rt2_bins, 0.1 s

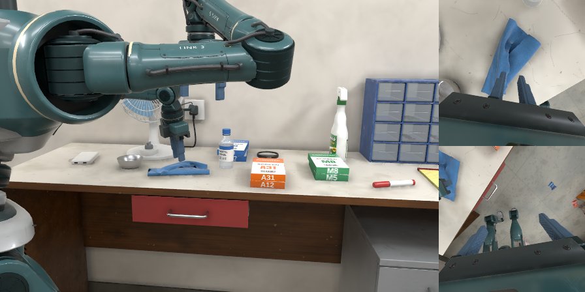R 380 -172 395, 0 0 -100, 0 -100 0, 110. L 524 85 172, 20 5 -98, -24 -97 -10, 26. Base. Camera -247 -827 469, 71 67 -22, 69 -72 1

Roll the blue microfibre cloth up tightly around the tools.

0 128 128 128 128 128 128 0 136 128 129 120 123 129 195 128 128 128
